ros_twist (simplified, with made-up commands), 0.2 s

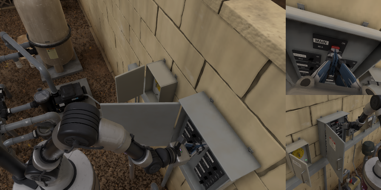R 341 -551 1428, 65 -70 -30, -73 -68 0, 0. Camera -97 -422 2259, 58 20 -79, 37 -93 4

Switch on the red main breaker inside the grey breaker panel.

twist: {linear: {x: -0.038, y: 0.084, z: 0.050}, angular: {x: 0.06, y: 0.06, z: 0.00}}
gripper: {position: 0.000}
